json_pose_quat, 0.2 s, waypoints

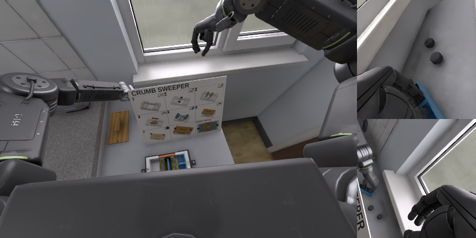R 521 -118 381, 0 0 -100, 76 64 0, 14, tips 13 26 104, 20 52 105, 5 53 105, -9 34 55, -18 33 50. L 587 144 28, 0 0 -100, -78 63 0, 2, tips 13 -31 104, 20 -46 105, 6 -45 105, -8 -34 54, -18 -33 49. Base. Head -5 62. Camera 119 -6 651, 47 -4 -88, -9 -100 0
{"right": {"position": [0.521, -0.118, 0.381], "rotation": [0.001, -0.422, -0.907, 0.000], "gripper": 0.014, "thumb": [0.013, 0.026, 0.104], "index": [0.020, 0.052, 0.105], "middle": [0.005, 0.053, 0.105], "ring": [-0.009, 0.034, 0.055], "little": [-0.018, 0.033, 0.050]}, "left": {"position": [0.587, 0.144, 0.028], "rotation": [0.001, -0.429, 0.903, -0.001], "gripper": 0.002, "thumb": [0.013, -0.031, 0.104], "index": [0.020, -0.046, 0.105], "middle": [0.006, -0.045, 0.105], "ring": [-0.008, -0.034, 0.054], "little": [-0.018, -0.033, 0.049]}, "base": [0.000, 0.000, 0.000], "head": [-0.087, 1.080]}

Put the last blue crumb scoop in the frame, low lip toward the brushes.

{"right": {"thumb": [0.013, 0.027, 0.104]}, "left": {"position": [0.586, 0.144, 0.032], "gripper": 0.000, "thumb": [0.013, -0.042, 0.101], "index": [0.019, -0.040, 0.103], "middle": [0.005, -0.039, 0.103], "ring": [-0.008, -0.034, 0.052], "little": [-0.017, -0.033, 0.048]}}
